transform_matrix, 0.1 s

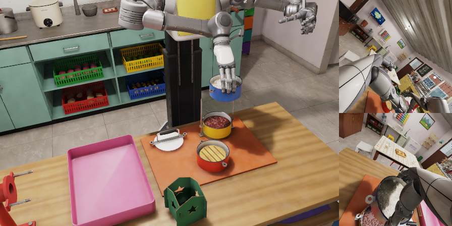R 651 -85 284, 1 1 -100, 96 -29 1, 104, tips 8 -17 129, 26 121 129, 7 122 130, -11 119 129. L 566 248 449, 13 -99 -4, -99 -13 -6, 104, tips 9 10 133, 25 -112 135, 7 -113 135, -11 -113 131. Base. Camera 1574 -606 888, -78 23 -58, 32 95 -5
right matrix: 0.290 0.957 0.015 0.651 0.957 -0.290 0.012 -0.085 0.016 0.011 -1.000 0.284; gripper: 0.104; thumb: 0.008 -0.017 0.129; index: 0.026 0.121 0.129; middle: 0.007 0.122 0.130; ring: -0.011 0.119 0.129
left matrix: -0.057 -0.989 0.133 0.566 -0.051 -0.130 -0.990 0.248 0.997 -0.063 -0.043 0.449; gripper: 0.104; thumb: 0.009 0.010 0.133; index: 0.025 -0.112 0.135; middle: 0.007 -0.113 0.135; ring: -0.011 -0.113 0.131
base: 0.000 0.000 0.000

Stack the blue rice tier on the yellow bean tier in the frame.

right matrix: 0.436 0.900 0.003 0.630 0.900 -0.436 -0.004 -0.092 -0.002 0.005 -1.000 0.292; thumb: 0.006 0.021 0.133; index: 0.022 0.097 0.135; middle: 0.006 0.105 0.133; ring: -0.009 0.106 0.132
left matrix: -0.057 -0.989 0.134 0.566 -0.054 -0.131 -0.990 0.248 0.997 -0.064 -0.046 0.449
